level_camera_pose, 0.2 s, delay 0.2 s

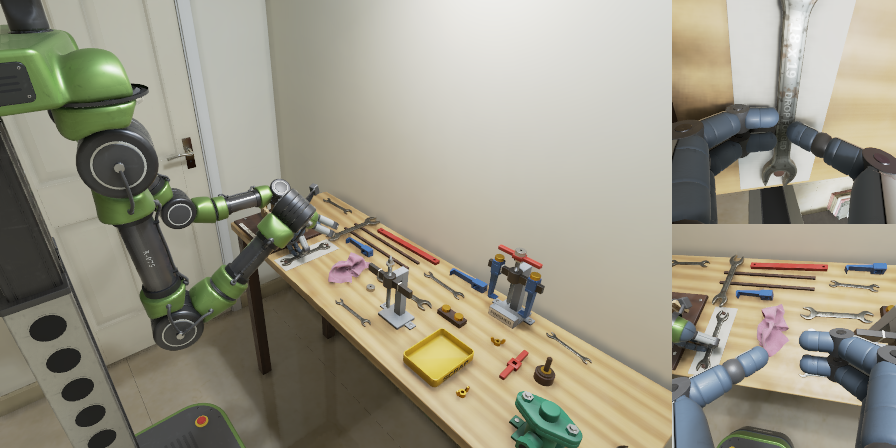R -40 571 980, 51 64 58, 75 0 -66, 25, tips 0 -21 130, 12 20 130, -12 20 131. L -140 824 1210, 13 98 -17, 58 -21 -78, 7, tips 0 11 130, 12 -13 131, -12 -13 131. Base. Camera 1679, -1 50 87, 100 2 0
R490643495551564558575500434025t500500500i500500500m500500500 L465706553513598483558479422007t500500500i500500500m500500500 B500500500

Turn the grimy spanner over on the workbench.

R490642495549565558576501435025t500499500i500500501 L465697552513598483559478422000t500488491i500510494m500511495
